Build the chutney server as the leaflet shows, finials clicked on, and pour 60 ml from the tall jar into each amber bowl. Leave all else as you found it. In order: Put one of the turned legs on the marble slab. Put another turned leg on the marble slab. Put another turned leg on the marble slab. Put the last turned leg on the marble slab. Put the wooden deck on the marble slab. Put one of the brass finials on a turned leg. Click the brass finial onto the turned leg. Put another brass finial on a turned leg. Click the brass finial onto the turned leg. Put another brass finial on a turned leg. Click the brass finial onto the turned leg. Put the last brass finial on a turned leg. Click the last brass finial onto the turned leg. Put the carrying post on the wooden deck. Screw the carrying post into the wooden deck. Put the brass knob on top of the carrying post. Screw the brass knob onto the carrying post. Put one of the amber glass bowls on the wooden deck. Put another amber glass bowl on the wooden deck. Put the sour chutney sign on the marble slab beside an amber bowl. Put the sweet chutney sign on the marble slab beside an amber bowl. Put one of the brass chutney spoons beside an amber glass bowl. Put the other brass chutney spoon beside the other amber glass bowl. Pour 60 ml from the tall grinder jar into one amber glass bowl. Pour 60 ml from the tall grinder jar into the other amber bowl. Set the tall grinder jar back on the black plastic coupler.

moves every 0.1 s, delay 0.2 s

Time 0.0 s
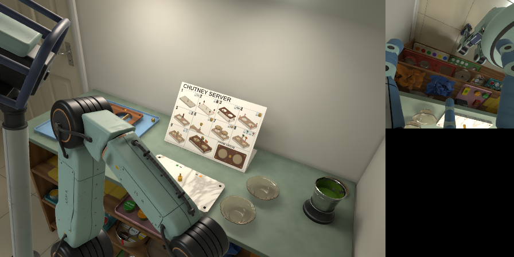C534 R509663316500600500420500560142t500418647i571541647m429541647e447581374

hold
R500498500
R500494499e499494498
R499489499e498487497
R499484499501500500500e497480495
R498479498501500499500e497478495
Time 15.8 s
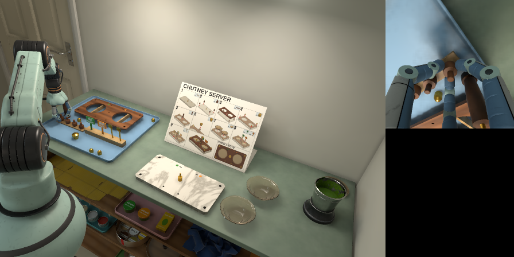C534 R345698551500600500509500600019t500483647i515509647m484509647e368590480

R501485498i483490489m518490489
R505478493500502500500
R511473487500503500500
R523472480500504500500
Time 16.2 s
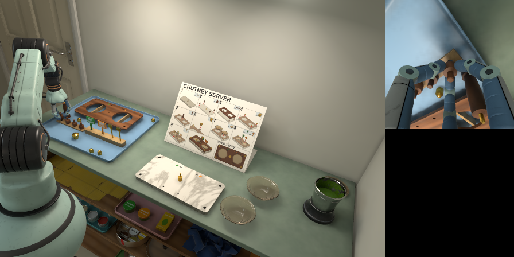C534 R347691549500600500511500599018t500484647i515509646m485509646e369585479

R533474475499506500500
R539479473499508500500
R543483472499510500500
R545487473499511500500
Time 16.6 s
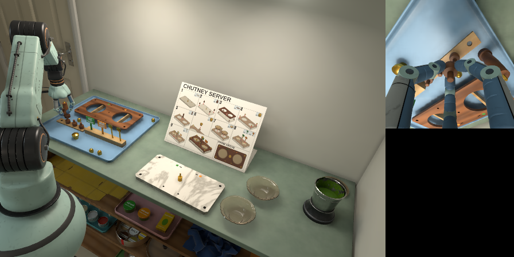C534 R358681539500600500518500598018t500484647i515509646m485509646e377568471

R546489473499511499500
R547492474499511499500
R547493474500511500500
R546494475500511500500
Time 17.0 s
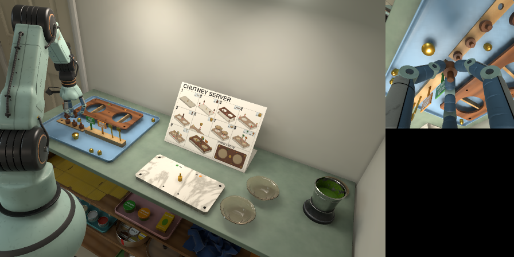C534 R381676526500600500536500593018t500484647i515509646m485509646e387556463

R547495474499511499500
R547496475499511499500
R547497476500511500500
R548498475500511500500
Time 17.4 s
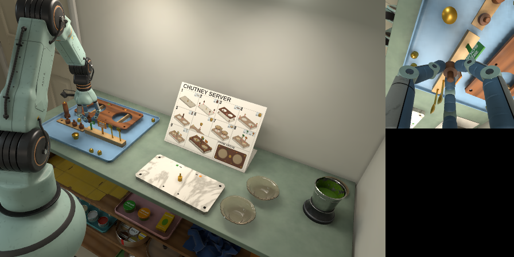C534 R401674514500600500551500586018t500484647i515509646m485509646e397549455

R548498475499511499500
R547498476499511499500i483489490m517488489
R547499476499511499500
R548500476500511500500
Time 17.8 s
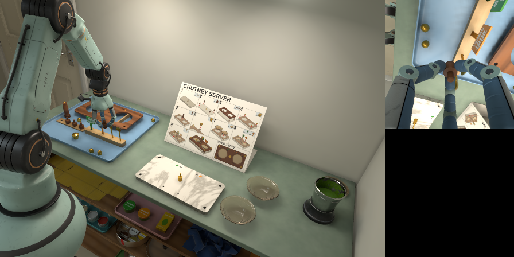C534 R419673504499600500563500577018t500484647i515509646m485509646e406545448

R548501476500511500500
R549501476499511499500
R548501476499511499500
R548501477500511499500
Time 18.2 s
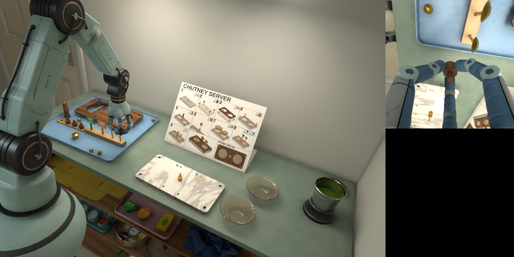C534 R442673492499600500577500564018t500484647i515508646m485509646e415544443

R549502477500511499500
R549503477500511499500
R548503477499511500500
R548503477499511500500
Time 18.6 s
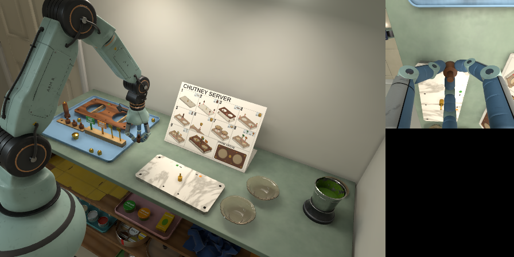C534 R463674481499600501586500551018t500484647i515508646m485509646e425545439

R548504477500511499500
R549504478500511499500
R549504478500511499500
R549505478499511499500
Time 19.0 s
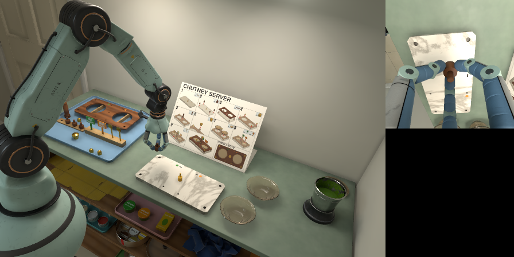C534 R481676472499600500593501537018t500484647i515508646m485509646e435549436

R548506479499511499500
R548506479500511499500
R549507479500511499500
R550508479500511499500
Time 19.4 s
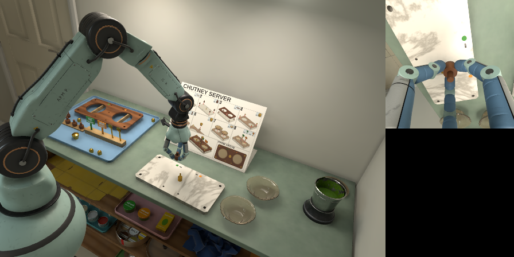C534 R504678461500600500598500519018t500484647i515508646m485509646e447555433

R550509480500511500500
R549510481500510500500
R549511482500509499500
R546513485500507499500
